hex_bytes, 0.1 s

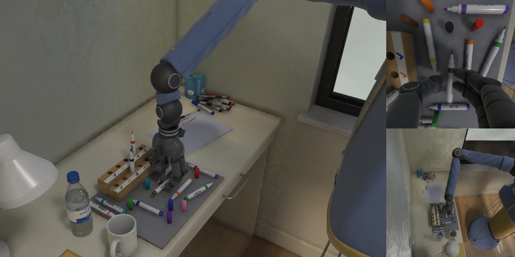R -60 866 995, -3 100 -1, 82 2 -57, 9, tips 0 -16 177, 15 15 178, -15 16 179. Base. Camera 922, 2 56 83, 100 -3 0

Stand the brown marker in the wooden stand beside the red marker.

80D7F57E786E7389BCFFF800800800800800800800800800800800800
